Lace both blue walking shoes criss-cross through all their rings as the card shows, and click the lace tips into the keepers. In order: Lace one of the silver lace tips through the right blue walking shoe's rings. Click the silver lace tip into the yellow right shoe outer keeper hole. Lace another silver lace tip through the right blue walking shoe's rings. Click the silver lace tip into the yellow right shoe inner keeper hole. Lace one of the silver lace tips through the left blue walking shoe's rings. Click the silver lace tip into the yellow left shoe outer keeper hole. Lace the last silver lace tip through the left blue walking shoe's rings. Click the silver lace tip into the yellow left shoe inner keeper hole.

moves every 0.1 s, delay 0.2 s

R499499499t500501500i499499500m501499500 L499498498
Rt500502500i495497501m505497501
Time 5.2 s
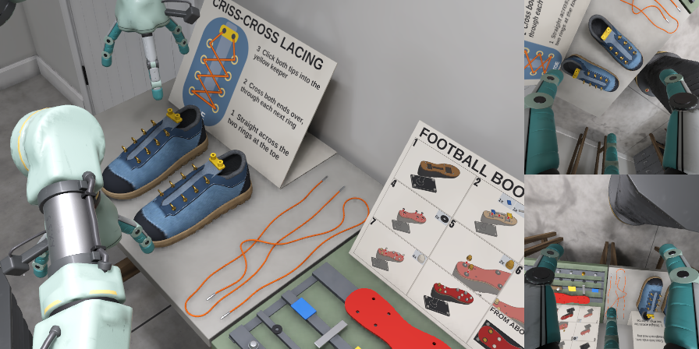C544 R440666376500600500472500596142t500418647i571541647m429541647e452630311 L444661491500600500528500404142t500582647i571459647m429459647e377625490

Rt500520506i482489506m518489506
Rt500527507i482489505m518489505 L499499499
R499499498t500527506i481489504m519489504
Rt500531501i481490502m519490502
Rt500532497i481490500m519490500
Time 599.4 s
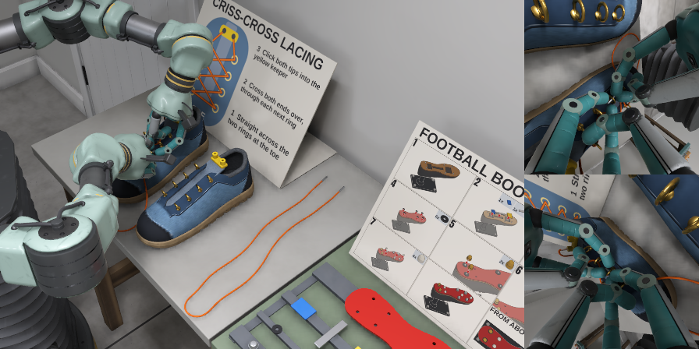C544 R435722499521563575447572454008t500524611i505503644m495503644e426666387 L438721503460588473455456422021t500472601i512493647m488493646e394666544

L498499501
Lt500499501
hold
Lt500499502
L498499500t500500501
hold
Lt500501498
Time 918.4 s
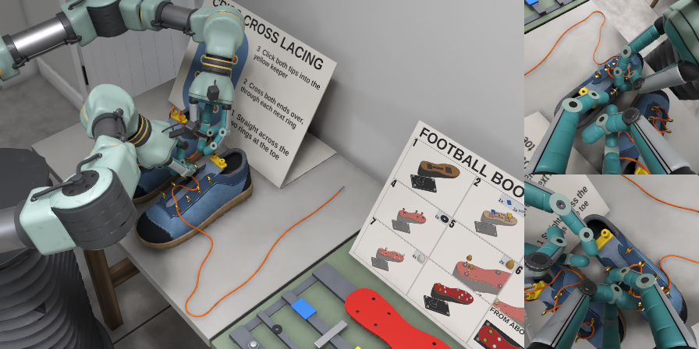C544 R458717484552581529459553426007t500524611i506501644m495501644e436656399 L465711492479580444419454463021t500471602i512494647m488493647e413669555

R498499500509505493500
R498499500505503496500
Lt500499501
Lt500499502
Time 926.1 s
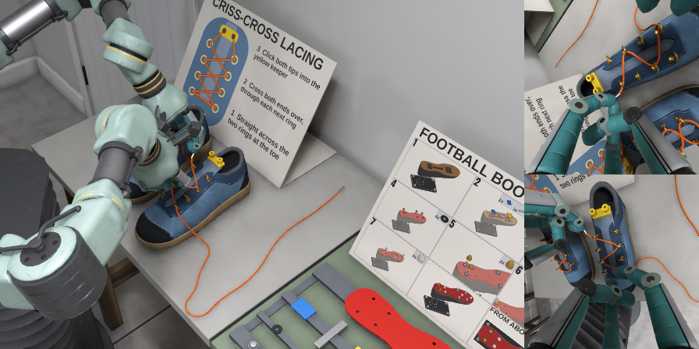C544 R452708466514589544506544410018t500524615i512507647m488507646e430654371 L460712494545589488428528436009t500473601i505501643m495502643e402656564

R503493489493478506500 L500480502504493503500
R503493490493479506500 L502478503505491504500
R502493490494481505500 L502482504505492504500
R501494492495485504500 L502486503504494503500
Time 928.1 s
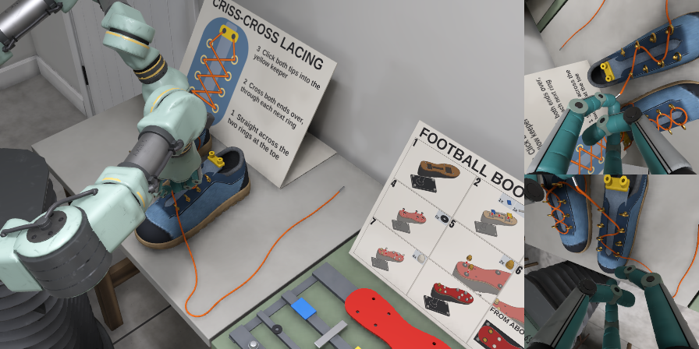C544 R453704459486594532538535414018t500524615i512507647m488507646e431652377 L460703496541591500437529428009t500473601i505501643m495502643e403647558

L505477507509487505500
L506471508511484506500
L506468509512483506500
L506467509513482505500i496497499m504496499
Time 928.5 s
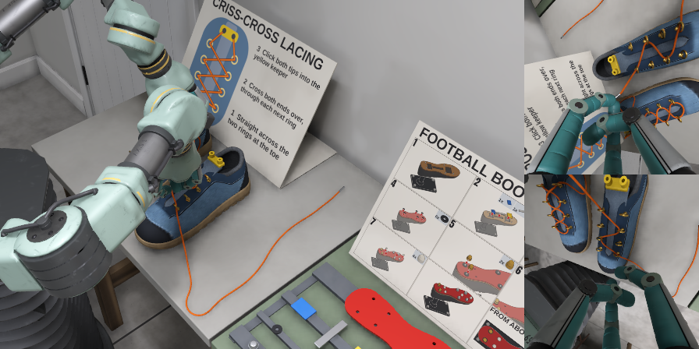C544 R453704459486594532538535414018t500524615i512507647m488507646e431652377 L462698498537592511443532424009t500472600i505501643m495502643e403642553

L507467509513482505500i494494499m506493498
L507467510513483504500t500499501i491492498m508491497
L507467510512484503500t500499502i488494496m511493495
L506467511510487502500i487500493m514498492
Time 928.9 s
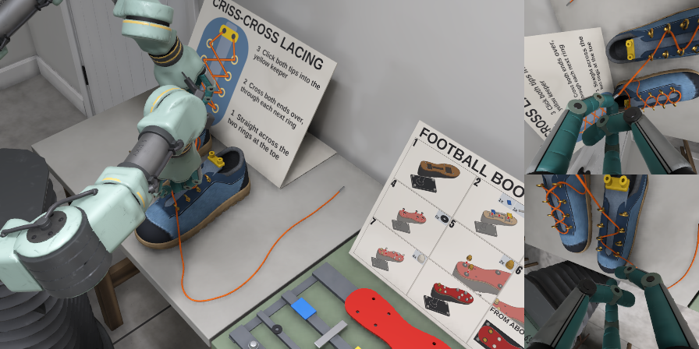C544 R453704459486594532538535414018t500524615i512507647m488507646e431652377 L464688502526591531457540419011t500472600i505497644m495497645e404632540

L506466512508490502500i486506491m517505490
L505465513505494501500
L505466513
L504467513
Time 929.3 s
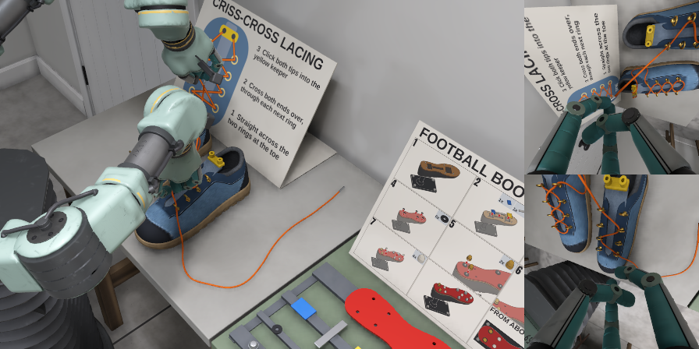C544 R453704459486594532538535414018t500524615i512507647m488507646e431652377 L466678506519588543467547418015t500471602i504493645m494493645e403625528

L504470513
L503473511
L503477510
L502481507
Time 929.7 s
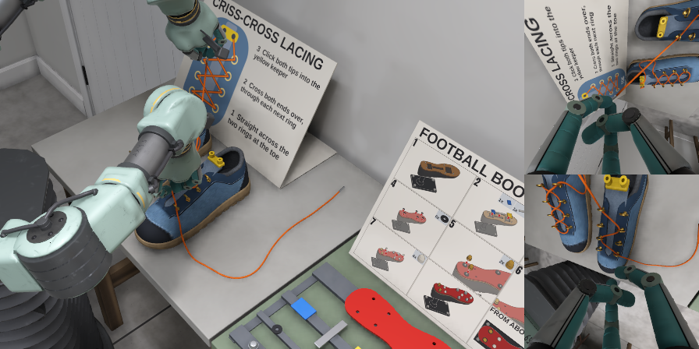C544 R453704459486594532538535414018t500524615i512507647m488507646e431652377 L469667510517588545469548418013t500471602i505495645m495495645e400621524

L501487505
L499492503
hold
hold
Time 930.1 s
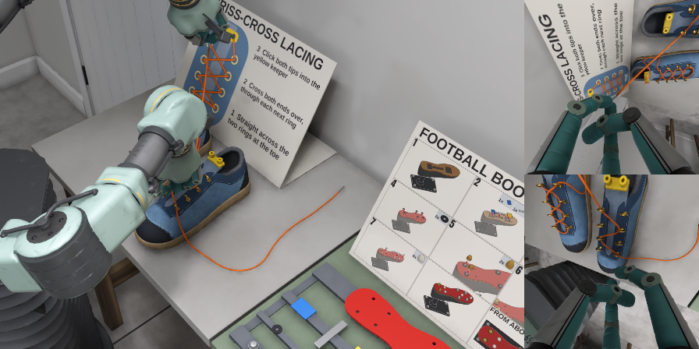C544 R453704459486594532538535414018t500524615i512507647m488507646e431652377 L470661513517587545469549418013t500471602i505495645m495495645e399619522

hold
hold
hold
L499499501
hold
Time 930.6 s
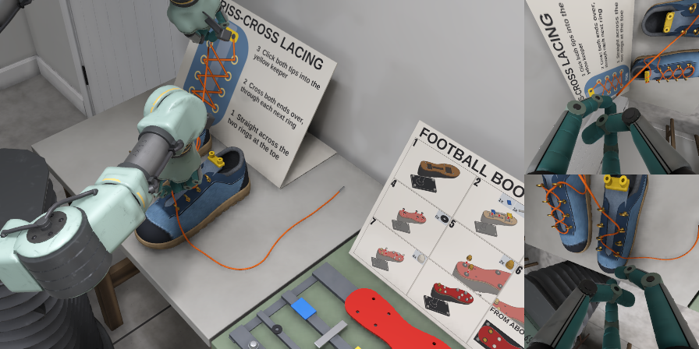C544 R453704459486594532538535414018t500524615i512507647m488507646e431652377 L470660513517587546469549418013t500471602i505495645m495495645e399619522

hold
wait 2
Rt500494510
Rt500480523
Rt500481520
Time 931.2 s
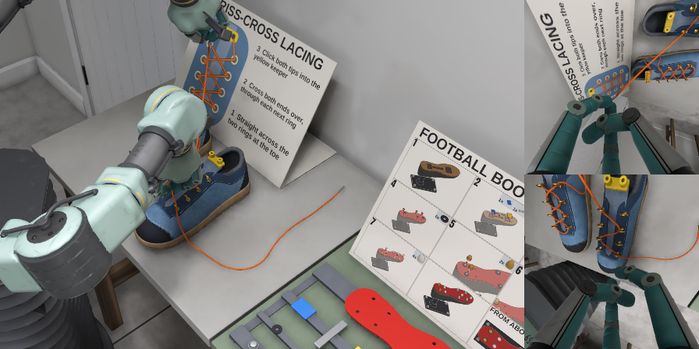C544 R453704459486594532538535414018t500524615i512507647m488507646e431652377 L470661513517587546469549418012t500471602i505495645m495495645e399619522

Rt500480515
Rt500482510
Rt500487506
Rt500495500
